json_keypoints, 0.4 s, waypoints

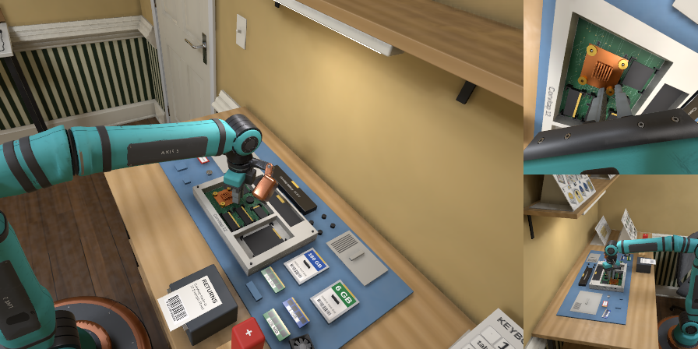R 627 -175 49, 0 0 -100, 94 35 0, 16. Base. Camera 134 -617 743, 60 44 -67, 65 -75 8
{"arm": {"points": [627.2, -175.2, 169.1, 610.2, -181.5, 49.1, 644.2, -168.8, 49.1]}, "base": [0.0, 0.0, 0.000]}

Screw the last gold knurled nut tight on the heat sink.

{"arm": {"points": [632.3, -179.3, 170.3, 616.4, -187.9, 50.3, 648.2, -170.4, 50.3]}}
